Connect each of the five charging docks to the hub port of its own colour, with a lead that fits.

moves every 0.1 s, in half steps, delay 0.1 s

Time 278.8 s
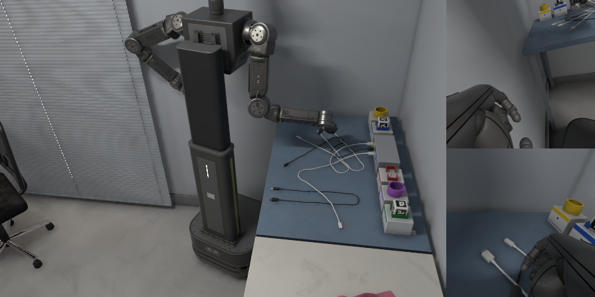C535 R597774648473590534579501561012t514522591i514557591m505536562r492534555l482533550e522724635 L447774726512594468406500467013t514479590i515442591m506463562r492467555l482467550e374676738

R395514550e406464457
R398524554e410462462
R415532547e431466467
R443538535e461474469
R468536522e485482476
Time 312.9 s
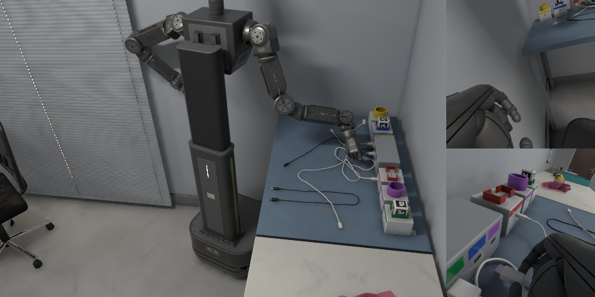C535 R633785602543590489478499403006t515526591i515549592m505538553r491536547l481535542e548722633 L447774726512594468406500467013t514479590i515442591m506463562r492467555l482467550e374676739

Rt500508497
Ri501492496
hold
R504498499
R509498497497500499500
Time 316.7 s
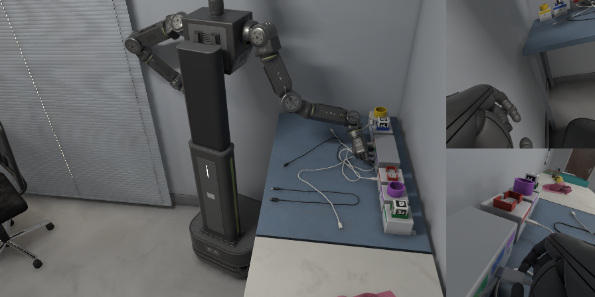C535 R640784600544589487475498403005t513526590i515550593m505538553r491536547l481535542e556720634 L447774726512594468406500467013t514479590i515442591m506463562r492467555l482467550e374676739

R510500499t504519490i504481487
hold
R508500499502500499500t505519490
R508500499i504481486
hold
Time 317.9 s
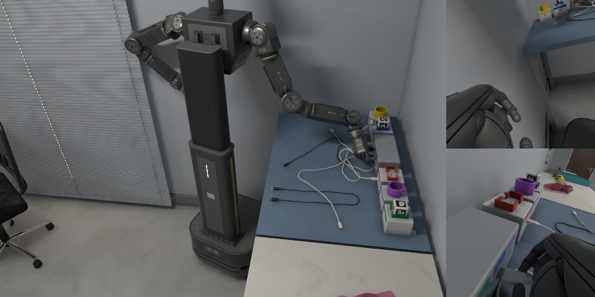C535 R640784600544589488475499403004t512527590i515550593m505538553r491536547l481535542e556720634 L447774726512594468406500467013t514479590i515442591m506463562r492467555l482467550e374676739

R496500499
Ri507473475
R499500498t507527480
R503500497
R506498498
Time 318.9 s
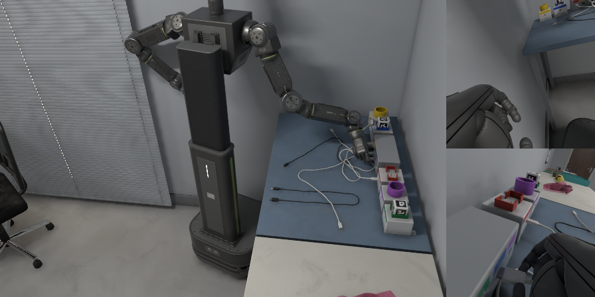C535 R640784600544589488475499403004t511528590i515550593m505538553r491536547l481535542e557720634 L447774726512594468406500467013t514479590i515442591m506463562r492467555l482467550e374676739

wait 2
R496500501t509525482i507474477
R486500503t508522486i506477481
R484500502t507520488i505479484
Rt506519489i505480486
Rt505518490i504482487
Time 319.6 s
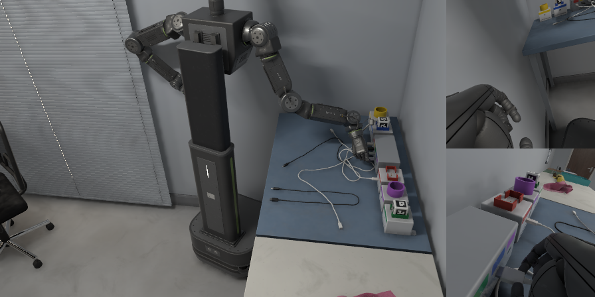C535 R639785600544589488475499403004t514527591i515550593m505538553r491536547l481535542e554721634 L448774726512594468406500467013t514479590i515442591m506463562r492467555l482467550e374676739

Rt504513493i503485490
Rt501508497i502491495m500500499r500501499
Rt499507497r500501500
R501500502501498502500i501492496
R499500503501492504500m500500501
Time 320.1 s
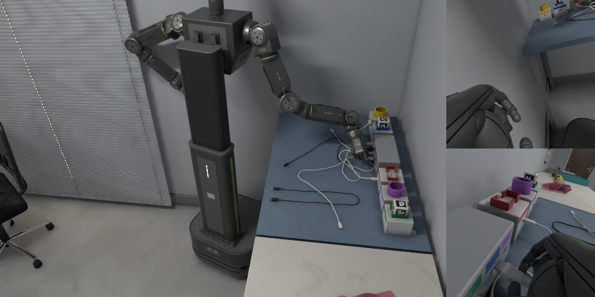C535 R638784600544589488475499403005t517526591i516549592m505538552r492537546l481535542e554721634 L447774726512594468406500467013t514479590i515442591m506463562r492467555l482467550e374676739

R495500504502488506500
R493502505505484507500
R493502505505482507500
R497500503505484507500
R499500503
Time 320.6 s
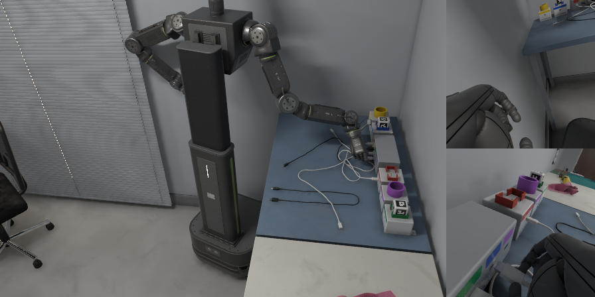C535 R638785601542591492482500402005t516526591i516549592m505538553r492537547l481535542e552721633 L447774726512594468406500467013t514479590i515442591m506463562r492467555l482467550e374676739

hold
hold
hold
R501498497503500501500
R503498497504502501500
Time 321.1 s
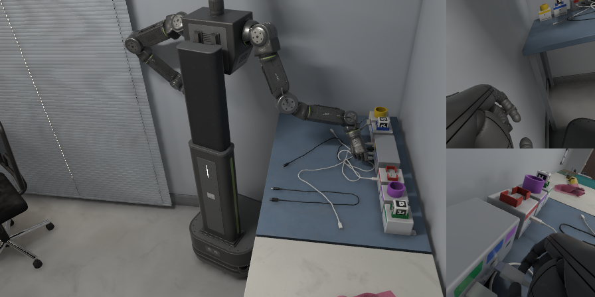C535 R637785601540592496487501401005t516526591i516549592m505538553r492537547l481535542e551721632 L447774726512594468406500467013t514479590i515442591m506463562r492467555l482467550e374676739

R505498496
R508500497
R508500497
R508500497
R508500497
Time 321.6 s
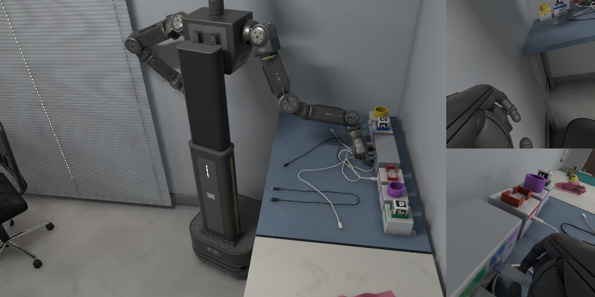C535 R639785601540592497486503401005t516526591i516549592m505538553r492537547l481535542e553720632 L447774726512594468406500467013t514479590i515442591m506463562r492467555l482467550e374676739

hold
R506498498
R504498499t500509496
Rt500510496i501490495
Rt501512495i502489494
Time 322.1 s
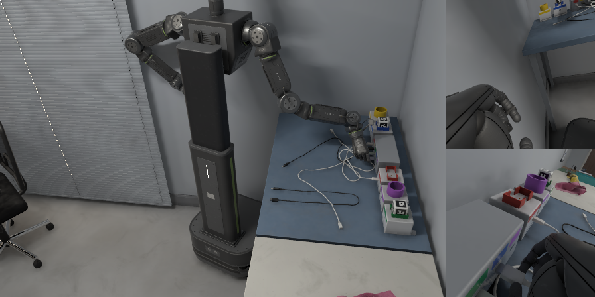C535 R639785601540592497486503401005t515526591i515549592m505538553r492537547l481535542e554720632 L447774726512594468406500467013t514479590i515442591m506463562r492467555l482467550e374676739

Rt501513494i502488493
Rt502514493i503487492
Rt502514493i500485490
hold
Ri502486491
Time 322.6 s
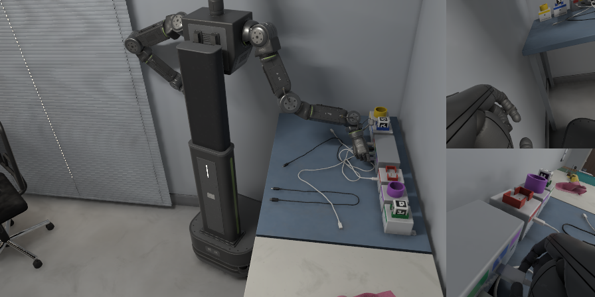C535 R640785600540592497486503401005t515527591i515549592m505538553r492537547l481535542e554720632 L447774726512594468406500467013t514479590i515442591m506463562r492467555l482467550e374676739

R500500500t502513494i503487493
Rt502516492i503484490
R501500497t503519490i504482488
Rt502515493i503485491
R503500497t502509496i502490495m500500499
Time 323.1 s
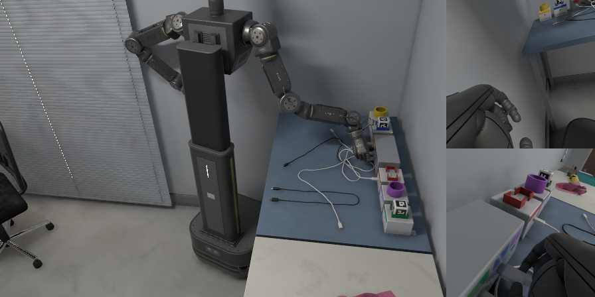C535 R640785601540592497486503401004t515527591i515549592m505538553r492537547l481535542e554720632 L447774726512594468406500467013t514479590i515442591m506463562r492467555l482467550e374676739

R505500496t502511495i502488494
R508500497t502513494i502487492
R510500499t503515492i502485490
Rt503517492i501483488m500500501
Rt504518490i502482487
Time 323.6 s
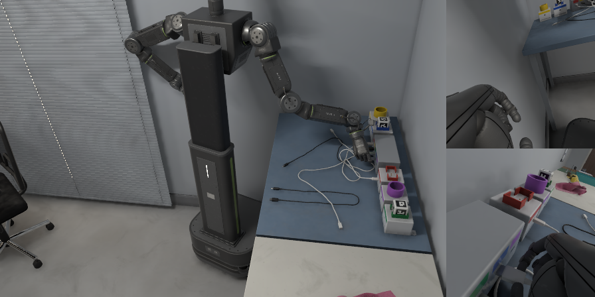C535 R640785600540592497486503401004t513527590i515549592m505538552r492537547l481535542e555720632 L447774726512594468406500467013t514479590i515442591m506463562r492467555l482467550e374676739

Rt505519490
hold
Ri504482488
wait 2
R492500503t505518491i504483489
R482500504t505517491i504484490e480502492
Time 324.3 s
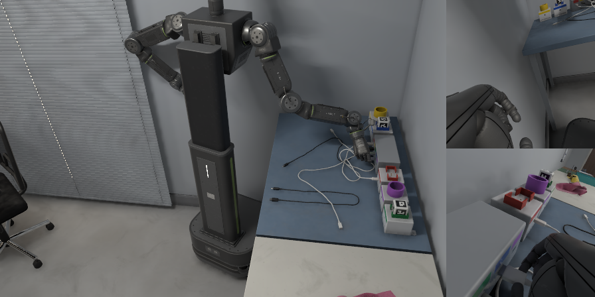C535 R640785600540592497486503401004t514527590i515549592m505538553r492537547l481535542e555720632 L447774726512594468406500467013t514479590i515442591m506463562r492467555l482467550e374676739

R480500505t504516492e478502491
Rt502515493i503486492e485502493
R492498501t501513494i503488493
Rt500509497i501492496m500500499
Rt500507497i501493496
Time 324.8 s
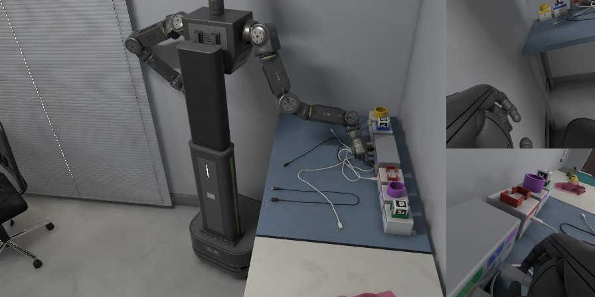C535 R638785601540592497486503401005t517526591i515549592m505538553r492537547l481535542e552720631 L447774726512594468406500467013t514479590i515442591m506463562r492467555l482467550e374676738

hold
R500502500498500501500
R501502502496498499500m500500501
R503502503493496498500
R505500502
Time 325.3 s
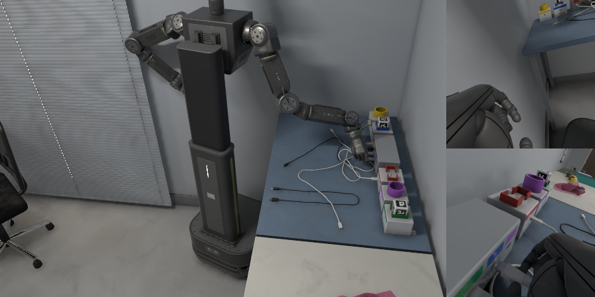C535 R638785601540592496486501401005t516526591i515549592m505538552r492537547l481535542e552720631 L447774726512594468406500467013t514479590i515442591m506463562r492467555l482467550e374676738

R506500500
R506500500t499508497
R508500499
R508500499
R508500499
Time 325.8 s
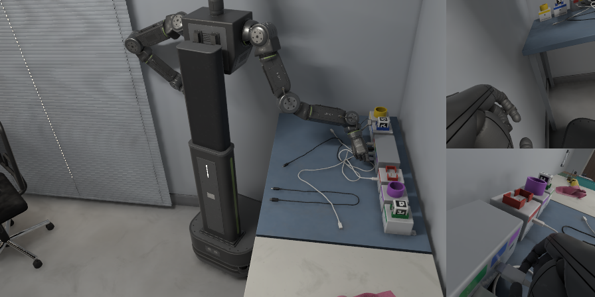C535 R639785601540591495488500401005t515526591i515550592m505538553r492537547l481535542e553720631 L447774726512594468406500467013t514479590i515442591m506463562r492467555l482467550e374676738

hold
Rt501508497i502491496
Rt501510496i502490495
Rt501511495i502489494
Rt502512494i502487493
Rt502515492i503485491
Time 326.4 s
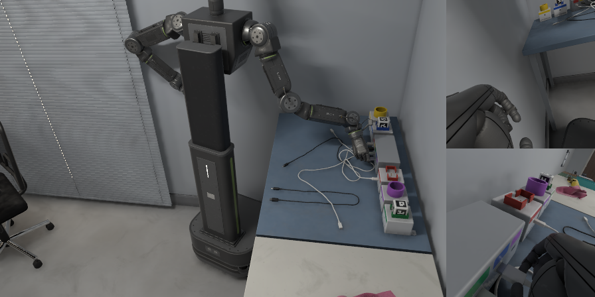C535 R640785600540591495488500401005t514526590i515550592m505538553r492537547l481535542e554720631 L447774726512594468406500467013t514479590i515442591m506463562r492467555l482467550e374676738

R502500499t503519490i504482488
R504500499i502481487
R506500498
R508500497
R510500499
